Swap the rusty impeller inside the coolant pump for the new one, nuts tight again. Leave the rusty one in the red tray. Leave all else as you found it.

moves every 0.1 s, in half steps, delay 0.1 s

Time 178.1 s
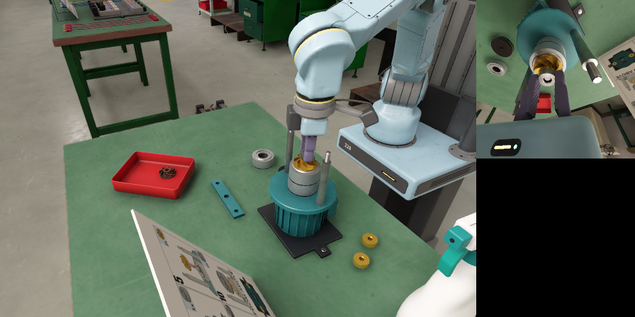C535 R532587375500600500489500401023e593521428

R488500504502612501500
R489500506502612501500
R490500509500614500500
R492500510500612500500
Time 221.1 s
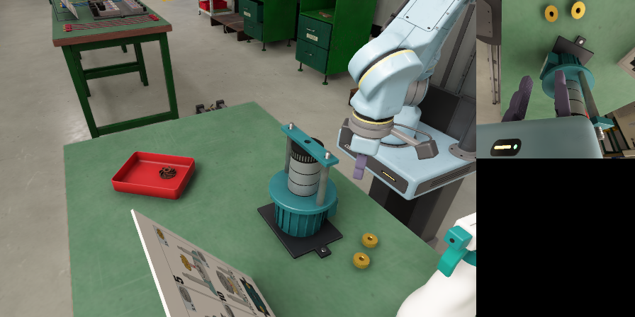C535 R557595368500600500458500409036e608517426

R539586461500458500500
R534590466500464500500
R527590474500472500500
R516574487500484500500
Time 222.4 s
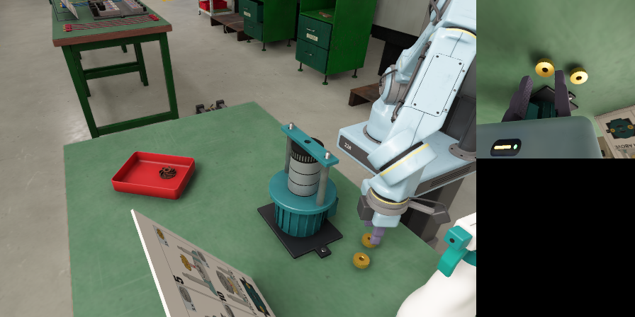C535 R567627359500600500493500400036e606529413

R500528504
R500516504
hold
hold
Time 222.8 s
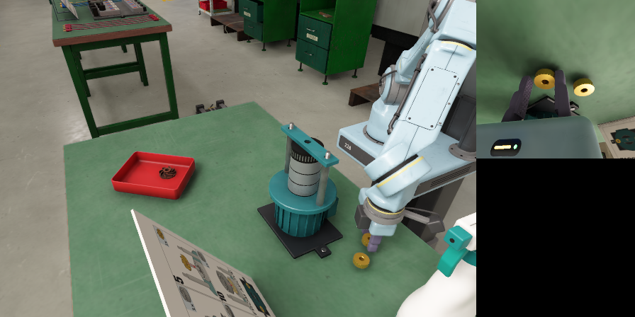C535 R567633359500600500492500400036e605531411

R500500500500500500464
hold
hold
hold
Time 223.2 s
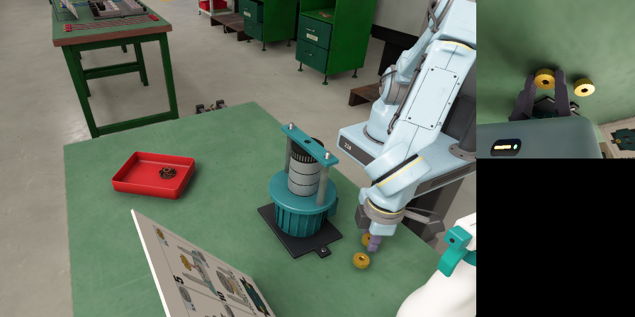C535 R567632359500600500492500400028e605531411

hold
hold
hold
hold
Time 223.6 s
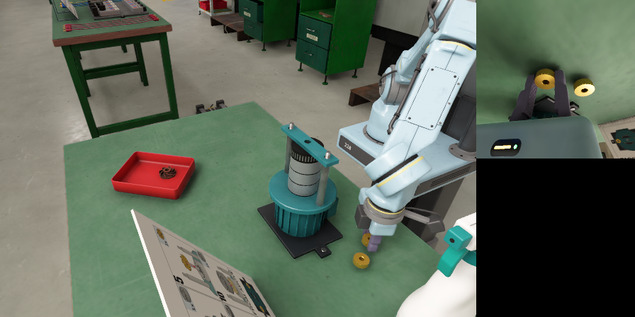C535 R567632359500600500492500400027e605531411

R500478500
R499454502500494500500
R499426504500476500500
R497410507500454500500
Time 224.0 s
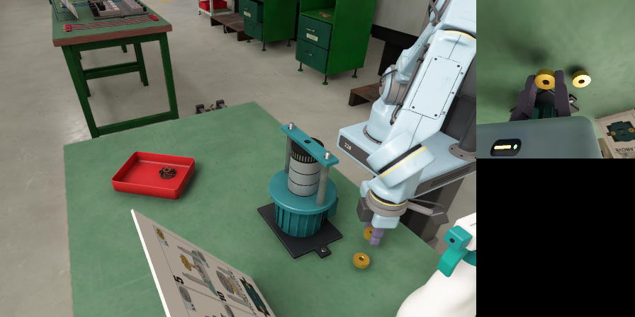C535 R567626360500600500496500400027e606529413

R496406511500430500500
R497414514500412500500
R496424516500406500500e491468546
R496426516500406500500
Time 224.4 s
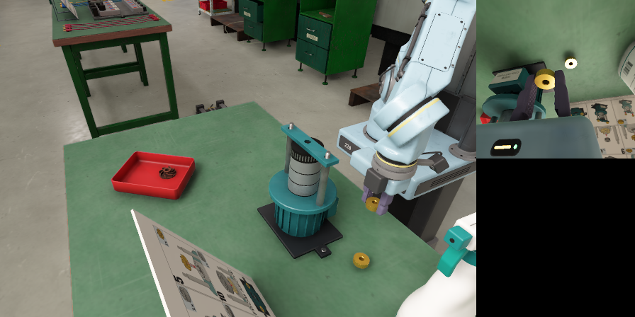C535 R566606362500600500550500413027e604520424

R496426516500406500500
R496426516500404500500
R496426516500404500500
R497428514500404500500
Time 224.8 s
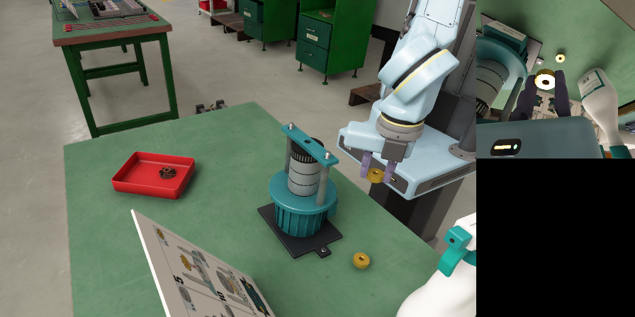C535 R565590366500600500594500467027e602514433

R492432514499406497500
R489438513499408497500
R479446509500410500500
R474454507500410500500
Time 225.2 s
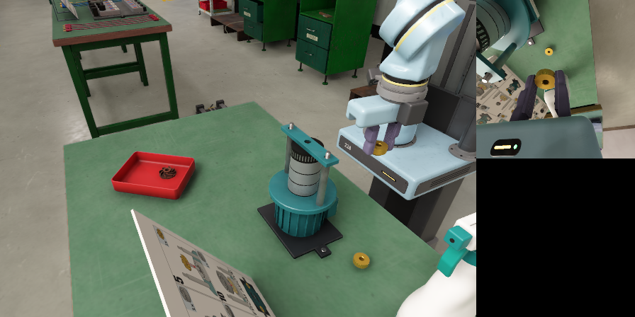C535 R563576369500600500593500535027e599511440

R466464504500410500500
R460470504500412500500
R452478501498414499500
R445486498499414497500
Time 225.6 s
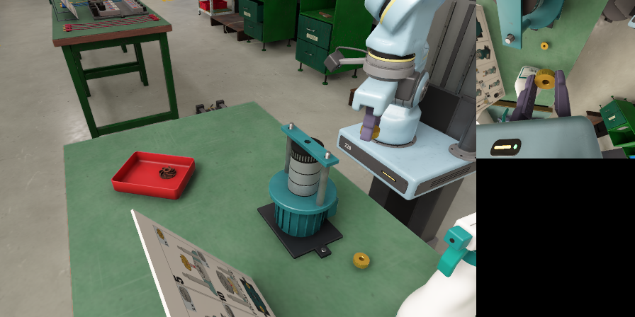C535 R555568370499600500552500586027e594512442

R439494498501412498500
R435502496500412500500
R439510496500424500500
R456520496500448500500
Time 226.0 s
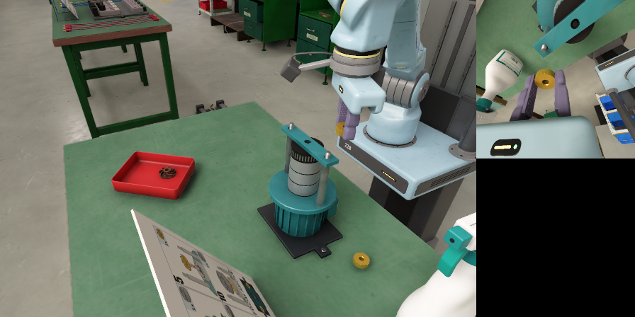C535 R542567369500600500490500599027e584517440

R477520498498470499500
R492510499498488499500
R500502500500496500500
hold
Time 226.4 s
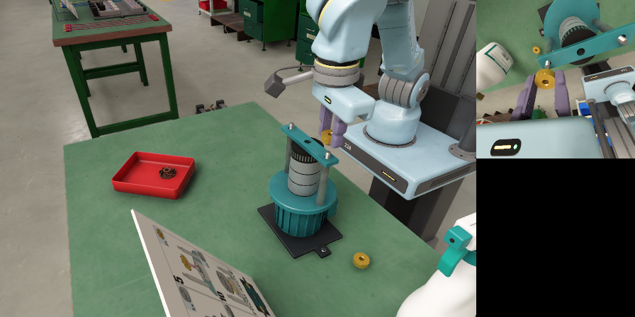C535 R537570369500600500471500596027e579520439

hold
R500512500
R500524500
R500526500
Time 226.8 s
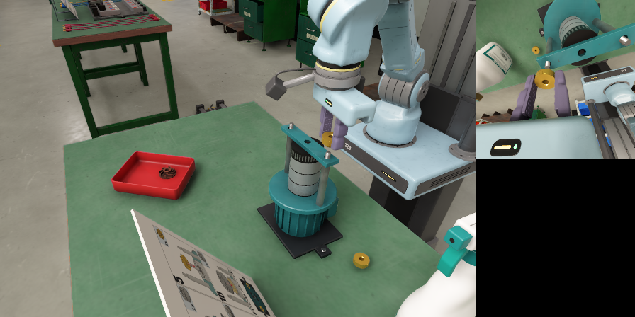C535 R538572369500600500470500595027e579520439

R500520500
R500518500
R500516500e505498498
R500510500
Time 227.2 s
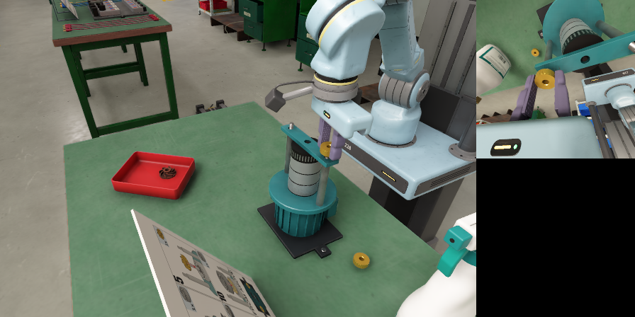C535 R537577369500600500470500595027e579521439

hold
hold
R504502501500530500500
R508500501500564500500
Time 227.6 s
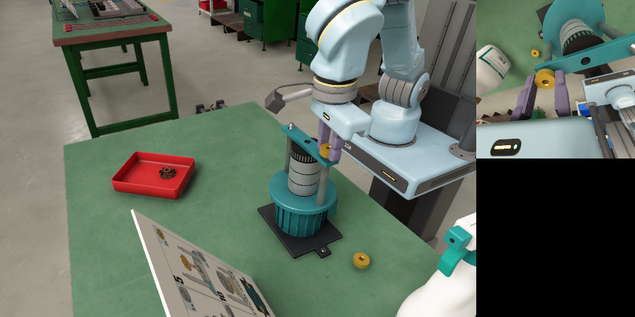C535 R538577369500600500473500596027e579520439

R511500500502586501500
R511500498502596501500
R512500496502602501500
R510500495502604501500
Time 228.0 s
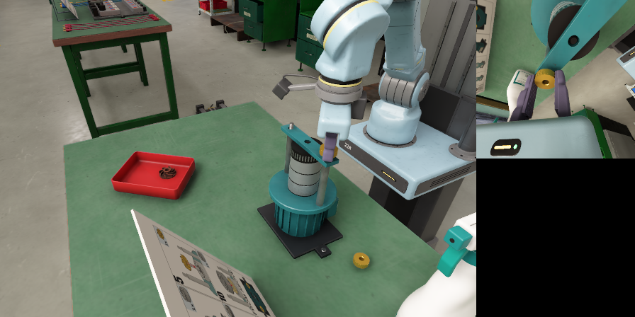C535 R540577369500600500537500593027e583519438

R509500493502602501500
R507500492502604501500
R506500490502604501500
R504500489502606501500
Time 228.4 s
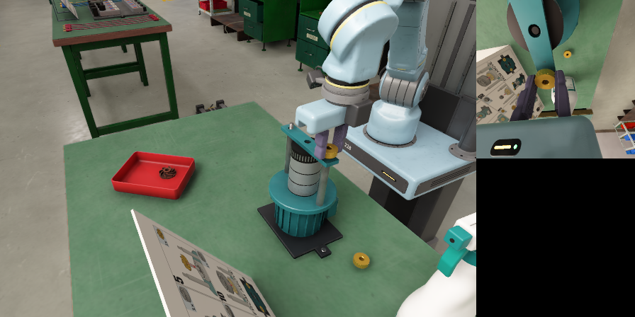C535 R542577367500600500592500540027e587518435

R501500487502606501500
R498502489502606501500
R495502490502606501500
R494502489502612501500
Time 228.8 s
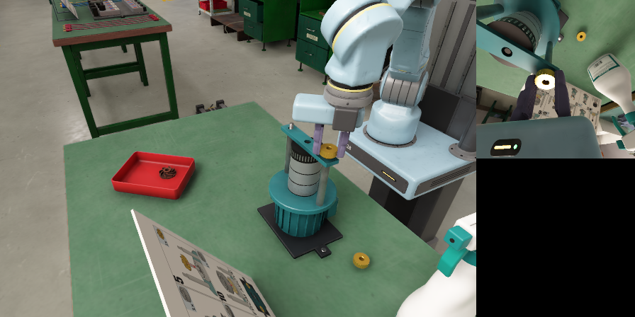C535 R542577364500600500593500463027e590520430

R491502490502612501500
R490502494502612501500
R487502495502612501500e514516475
R485502499502614501500e515516473
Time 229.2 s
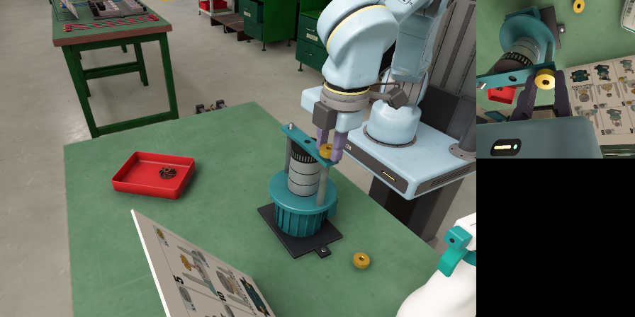C535 R540577362500600500534500406027e592523425

R487502501502614501500
R486502503502614501500
R487502506502612501500
R488502508502614501500
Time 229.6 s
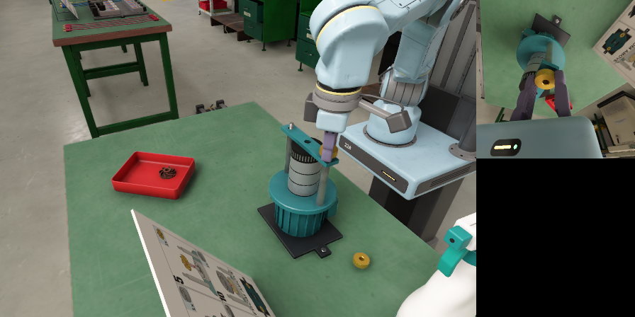C535 R537577362500600500452500412027e595526420

R489502511502614501500
R493502512502612501500
R495500513502612501500
R497500514503612499500
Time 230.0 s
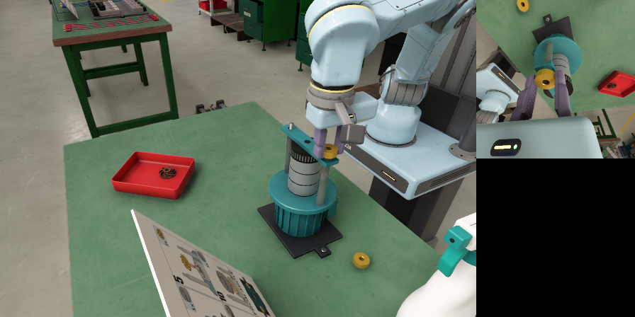C535 R535577365500600500402500478027e598527417

R499500513502614501500
R501500513502614501500e529516475
R504500512500612500500e532518474
R507500509502612501500e529520475
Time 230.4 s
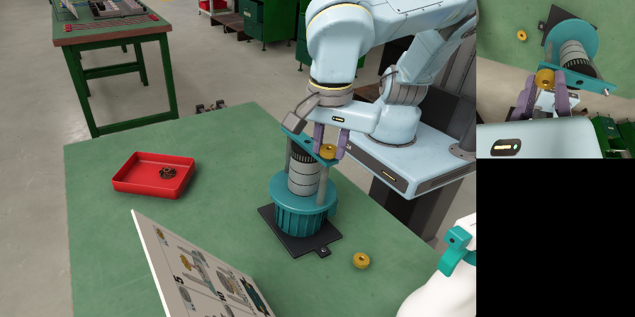C535 R536577367500600500419500559027e603530413

R508500507502610501500e529522475
R507500505501594503500
R505500504499572502510
R500500504499538502508
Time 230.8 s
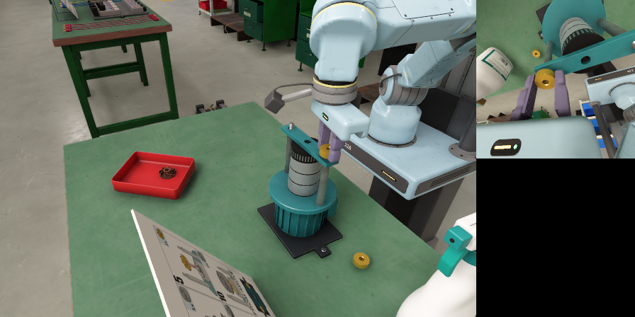C535 R538577369500600500480500598027e609534407

R499500504502502501500
R495500502502464501500
R491502501500432500500
R488502498500406500500
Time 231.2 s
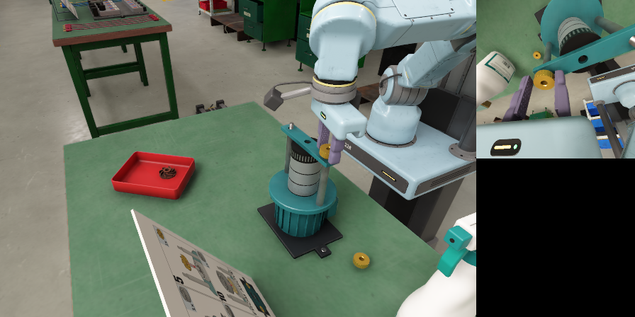C535 R537577369500600500472500596035e609534407

R488500491500392500500
R488498487498386499500
R491498486498388499500
R495500485500388500500
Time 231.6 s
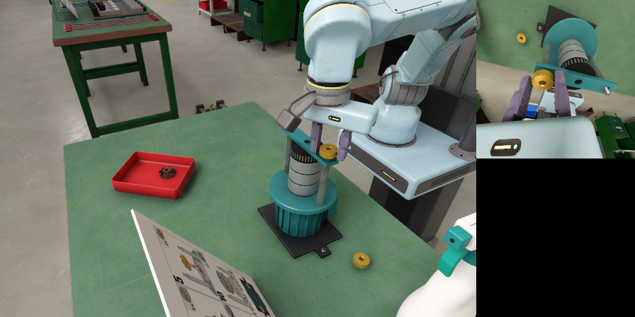C535 R535577367500600500412500547035e603530413

R499502485500386500500
R502500484500386500500
R504500484500386500500
R508500484501386498500
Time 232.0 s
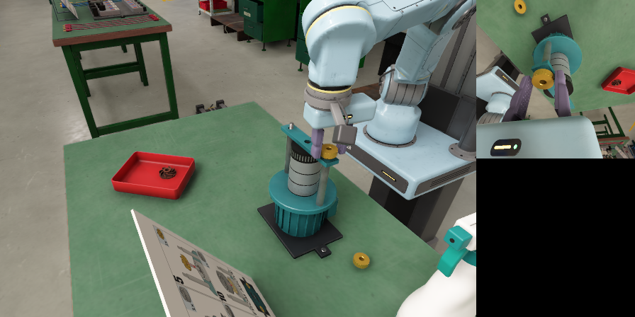C535 R535577364499600500407500464035e597528417

R511500487501386498500
R513500490498386499500
R516500493498388499500
R516500498500386500500e497490514
